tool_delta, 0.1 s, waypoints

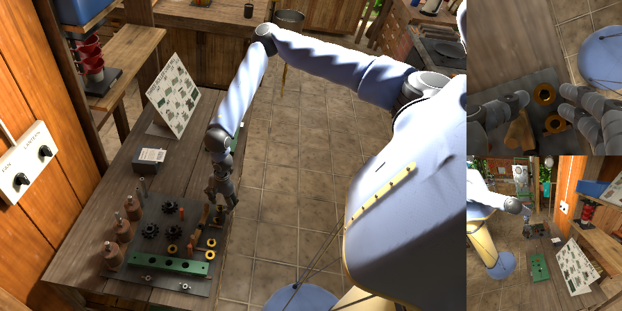R 22 1058 714, 2 100 -2, 85 -2 -53, 40, tips 0 -32 177, 15 30 178, -15 31 178. Base. Camera 1116, 5 73 69, 100 -7 0

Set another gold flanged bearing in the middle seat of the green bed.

R500498519500500500499t500500500i500499500m500500500 B500501500
